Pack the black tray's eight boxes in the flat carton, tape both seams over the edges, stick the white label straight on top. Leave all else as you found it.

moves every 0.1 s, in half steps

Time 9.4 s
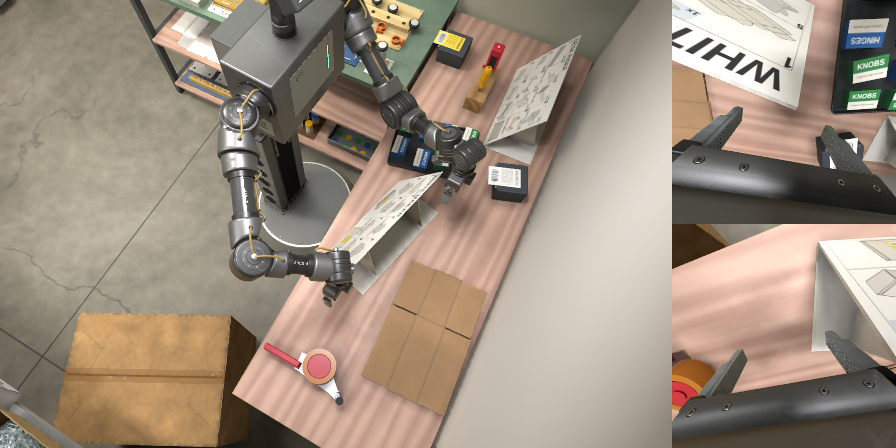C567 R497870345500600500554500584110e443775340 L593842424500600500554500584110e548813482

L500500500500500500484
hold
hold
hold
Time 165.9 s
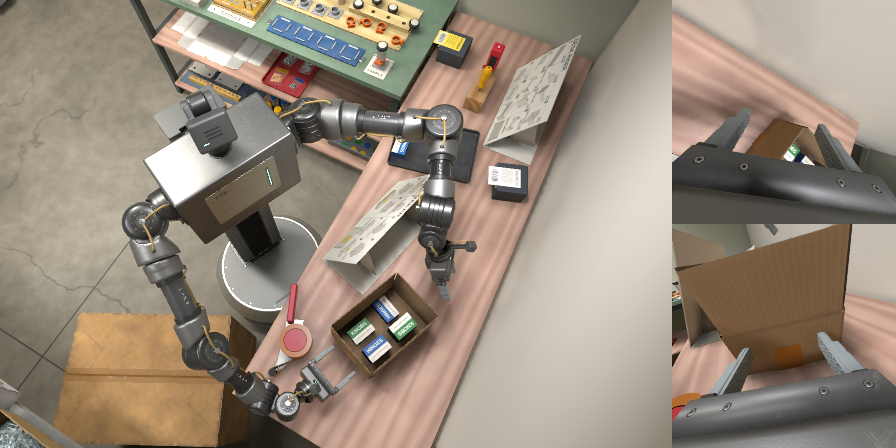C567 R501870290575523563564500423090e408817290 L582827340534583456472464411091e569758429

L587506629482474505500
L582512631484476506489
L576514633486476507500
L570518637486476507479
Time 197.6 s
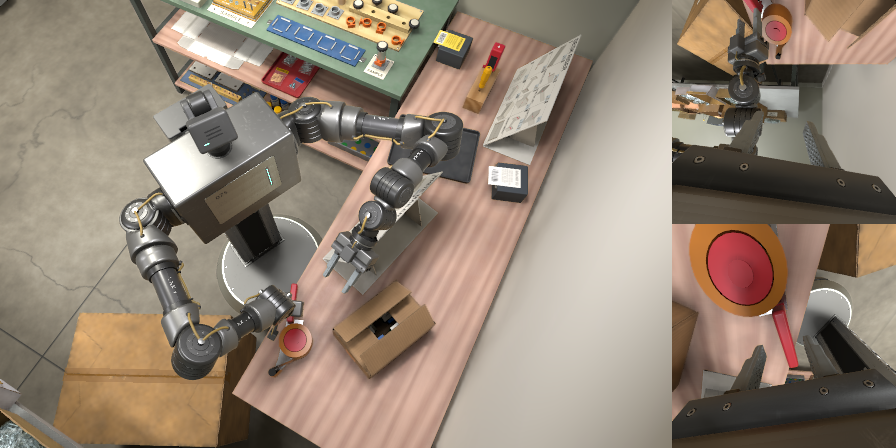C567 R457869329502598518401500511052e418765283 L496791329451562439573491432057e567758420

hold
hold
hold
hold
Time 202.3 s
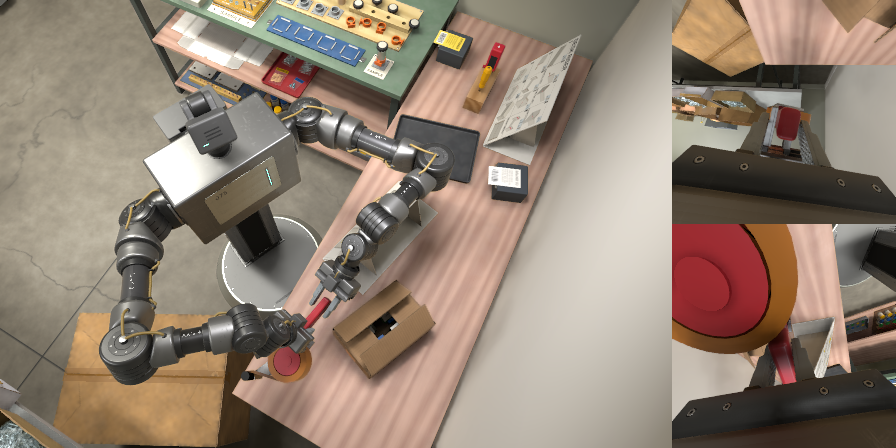C567 R477815305533591525427508568022e393739279 L485806315450562440572492432041e561768401

L477528474
L486518482
L493508492
hold
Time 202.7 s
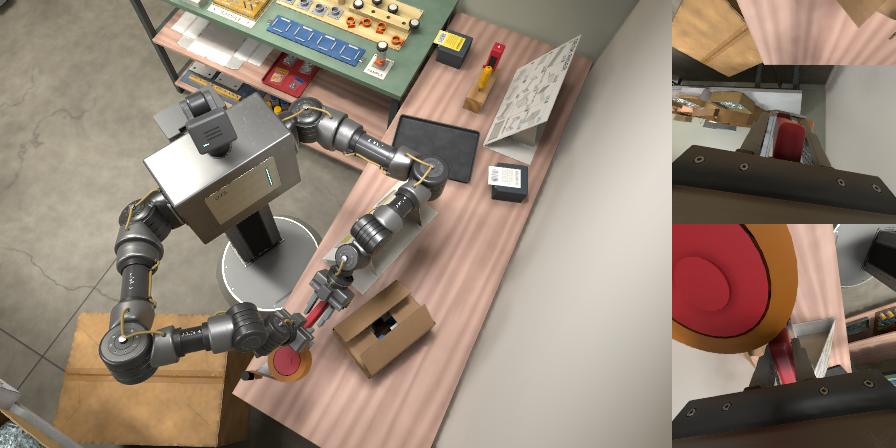C567 R477815305533591524427509568022e393739279 L481811310450562439573492432041e558771396

hold
L499498502499500502460
hold
hold
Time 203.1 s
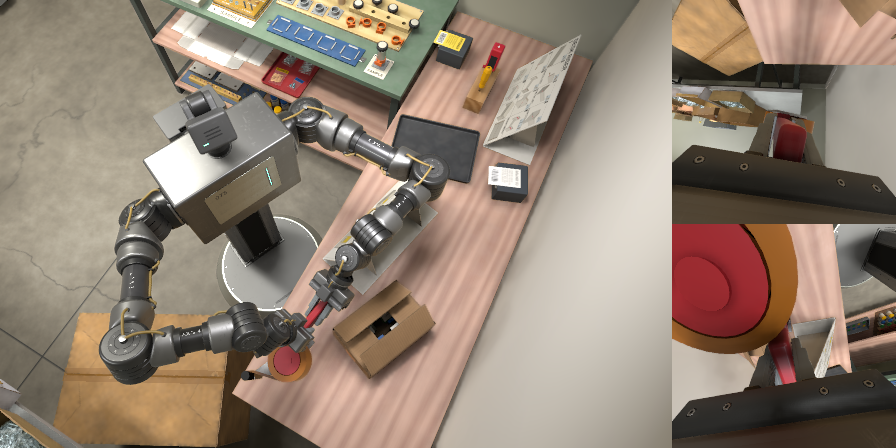C567 R477815305533591524427509568022e393739279 L481811309450561439573492432022e559771396

hold
hold
hold
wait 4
R500500500500500500525
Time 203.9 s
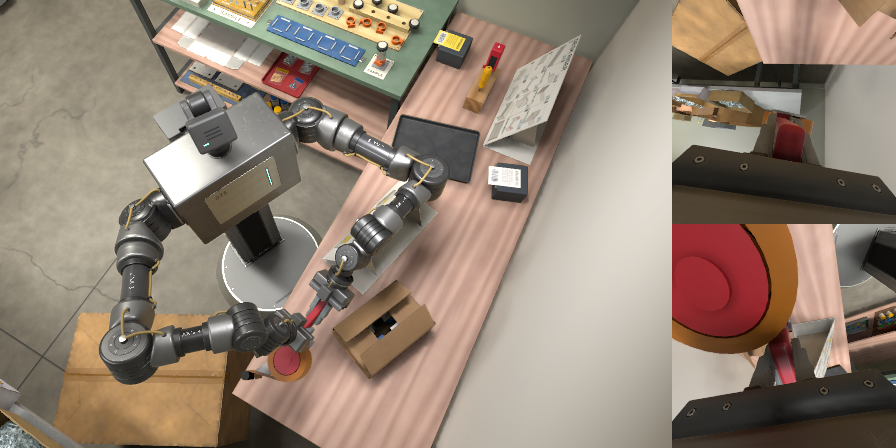C567 R477815305533591524427508568022e393739279 L481811309450561439573492432022e559771396

hold
hold
hold
hold
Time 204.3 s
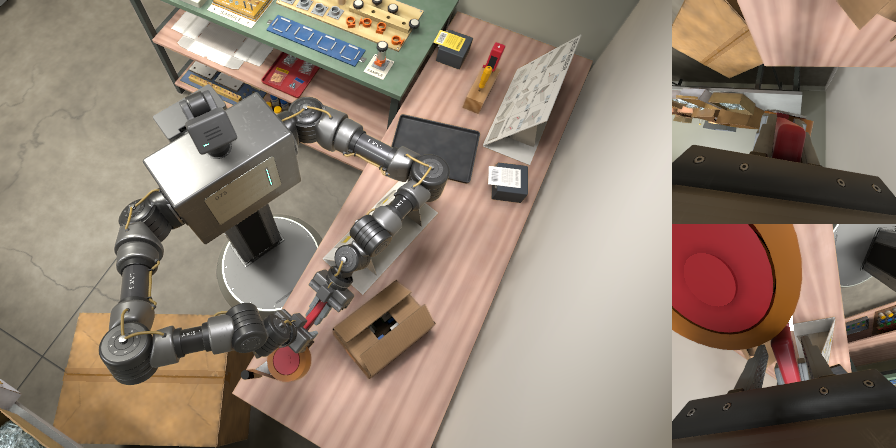C567 R477815305533591524427508568047e393739279 L480811310450563440573492432022e558771396

hold
hold
hold
R493486497
R485462491
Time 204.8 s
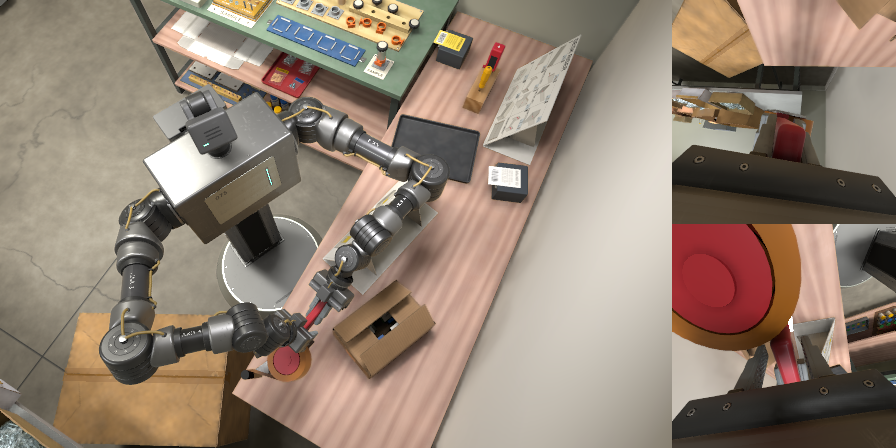C567 R477814305533591524427508568047e393739279 L481811310450563440573492432022e558771396

R478438485496496498500 L505496498496500498500
R477426483493488492500 L513496495497502492500
R485436484485472484500 L536494488498506481500e496464498
R498462490475452473500 L564490477496512467500
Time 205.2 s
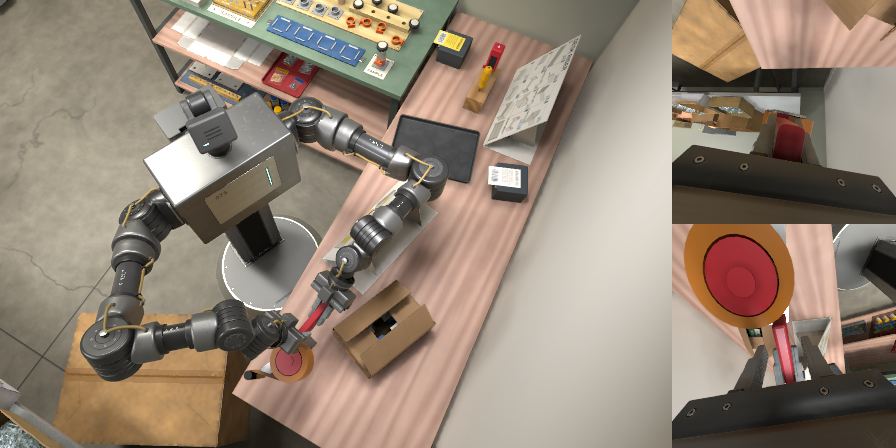C567 R473802302535591522423515562047e386733280 L483811309453566441571488430022e558768395

R511484496465436461500e465494499 L586484468492518456500
R518494500461430457500 L590480463489524453500
R522496504457430455500 L581472463486528454500
R526500510454432456500 L572470465486530456500
